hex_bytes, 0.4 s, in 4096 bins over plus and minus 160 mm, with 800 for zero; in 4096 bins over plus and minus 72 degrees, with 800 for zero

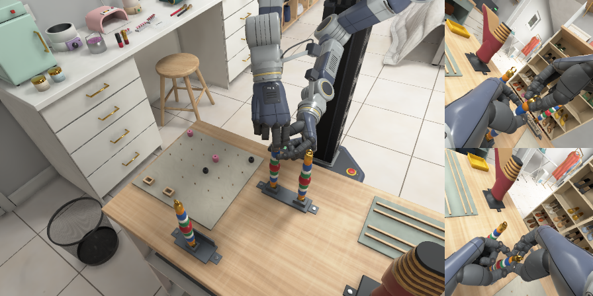R 82 459 467, 0 100 0, 5 0 -100, 9, tips 15 34 124, 24 57 125, 6 59 126, -9 41 57, -21 41 52. L 84 497 468, -89 17 -43, -44 0 90, 6, tips 15 -33 124, 15 -62 125, 7 -45 63, -10 -43 56, -22 -42 51. Base. Camera 652, -7 71 70, 100 9 0

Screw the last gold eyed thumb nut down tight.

80A803803802803CECFFF8008008008008008008008008007FF80D7F3800800800800800800800800800FFF800800800800800800800800800800800800800800800800800800
